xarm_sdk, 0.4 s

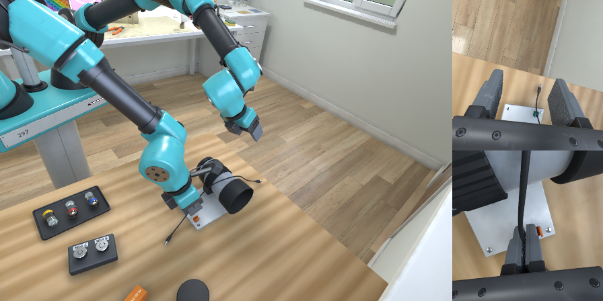R 779 -100 44, 31 25 -92, 87 -47 16, 2. L 794 169 147, 35 48 -80, 93 -24 26, 60. Camera 994 -454 599, -30 71 -64, 86 49 13
right.set_servo_cartesian([779.4, -99.7, 44.0, 170.2, -21.5, 65.0])
right.set_gripper_position(18)
left.set_servo_cartesian([794.5, 168.7, 146.7, 162.0, -32.5, 85.3])
left.set_gripper_position(545)

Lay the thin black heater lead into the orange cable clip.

right.set_servo_cartesian([802.3, -91.1, 46.8, 170.0, -35.2, 62.1])
right.set_gripper_position(4)
left.set_servo_cartesian([794.6, 168.8, 146.7, 162.0, -32.5, 85.3])
